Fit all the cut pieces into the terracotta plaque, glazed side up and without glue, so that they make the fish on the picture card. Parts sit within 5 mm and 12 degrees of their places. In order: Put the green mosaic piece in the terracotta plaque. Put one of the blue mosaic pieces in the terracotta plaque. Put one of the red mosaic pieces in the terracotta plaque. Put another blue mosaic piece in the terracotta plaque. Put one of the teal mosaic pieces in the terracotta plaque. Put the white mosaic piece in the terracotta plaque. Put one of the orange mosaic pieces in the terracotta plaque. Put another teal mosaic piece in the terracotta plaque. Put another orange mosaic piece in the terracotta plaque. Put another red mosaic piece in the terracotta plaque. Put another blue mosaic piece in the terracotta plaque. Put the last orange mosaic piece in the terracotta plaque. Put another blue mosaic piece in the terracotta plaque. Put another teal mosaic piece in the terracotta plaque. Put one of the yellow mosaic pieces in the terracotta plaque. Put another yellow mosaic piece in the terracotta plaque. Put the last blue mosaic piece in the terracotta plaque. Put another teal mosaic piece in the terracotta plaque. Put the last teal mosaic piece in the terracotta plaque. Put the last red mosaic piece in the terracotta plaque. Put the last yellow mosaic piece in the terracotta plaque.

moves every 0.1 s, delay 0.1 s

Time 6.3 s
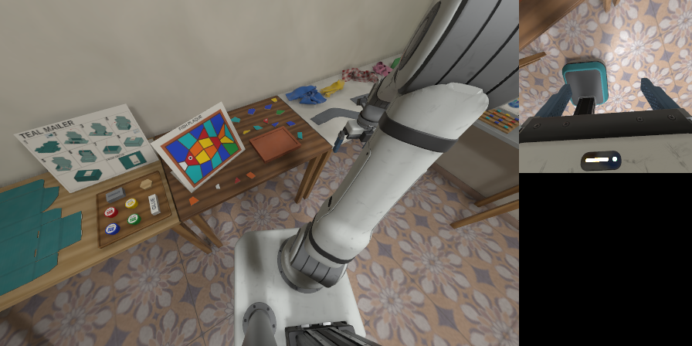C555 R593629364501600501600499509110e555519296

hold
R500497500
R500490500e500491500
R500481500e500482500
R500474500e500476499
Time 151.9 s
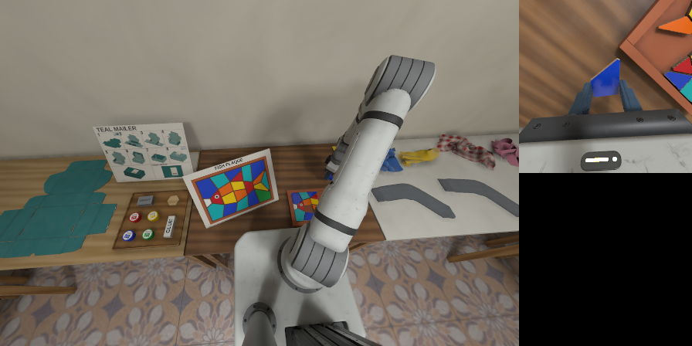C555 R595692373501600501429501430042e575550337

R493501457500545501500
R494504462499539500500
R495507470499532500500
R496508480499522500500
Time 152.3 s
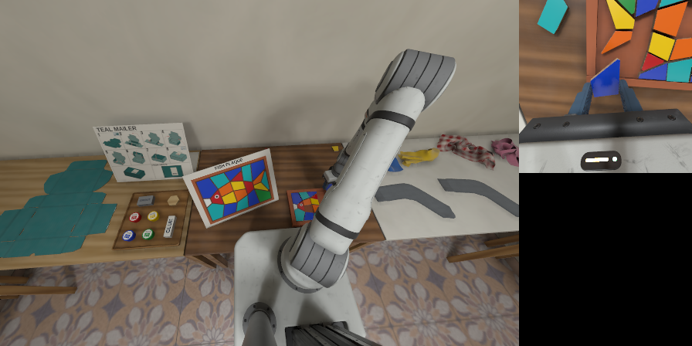C555 R592694356501600501401501485042e577546331

R498506488500514500500
R499502495
R499500498
hold
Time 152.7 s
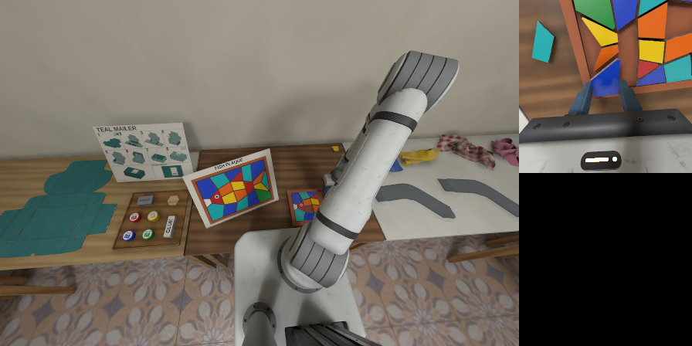C555 R591695352501600501400501498042e578547331

R500500500
hold
R500501500
R501503500
R501505500
R501506500
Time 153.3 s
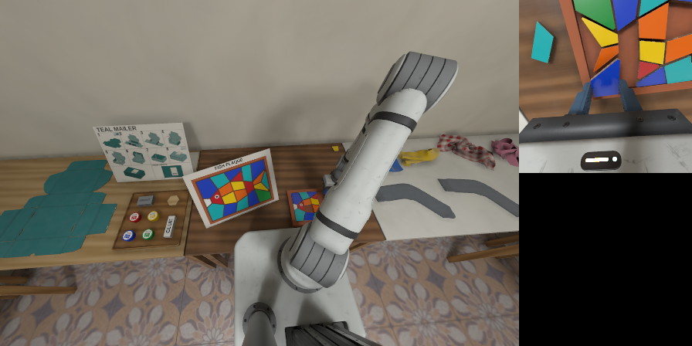C555 R592696352501600501400501497042e579547332

R500506500
R500506500
R500506500
R500505500500500500510
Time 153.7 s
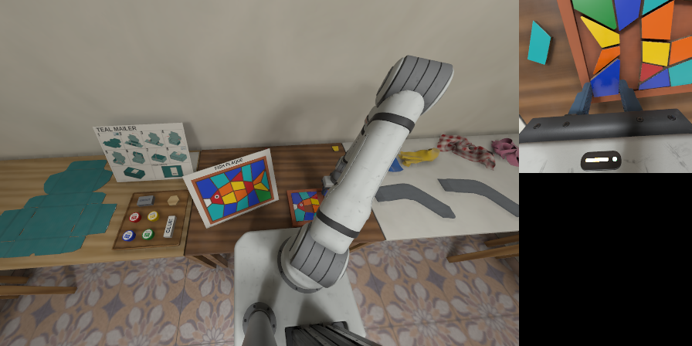C555 R592699352501600501400501497042e580549333

R500503500500500500506
hold
hold
hold
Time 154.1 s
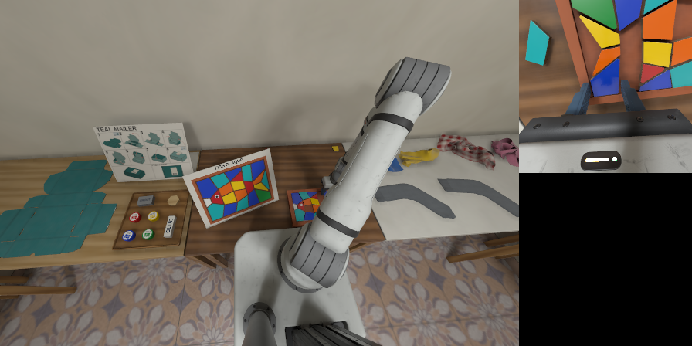C555 R592700352501600501400501497048e580550334

hold
R499494501
R497488502500499500483
R489484507500495500500
R480485513500491500500
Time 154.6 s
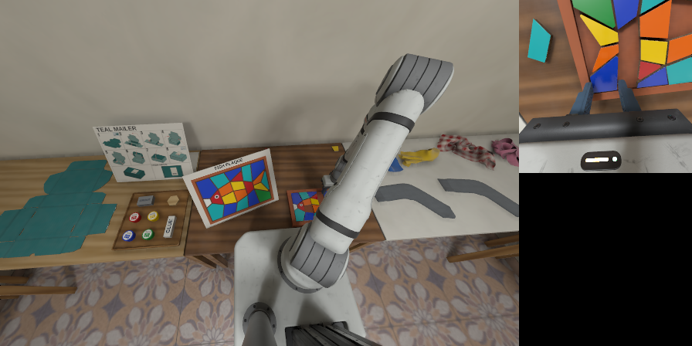C555 R590696354501600501400501495031e577547333

R467490523500486500500
R457496530500481500500
R450500536500477500500
R447500539500476500500
